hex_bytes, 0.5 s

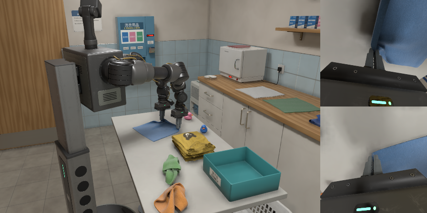R 109 695 1533, -7 100 -5, -80 -8 -60, 4. L -1 696 1681, -6 100 -5, -80 -8 -60, 4. Base. Camera 1533, -1 34 94, 100 2 0

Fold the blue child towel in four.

7FF7A286081280B801FFF80279F85380A7FE803FF9800800800
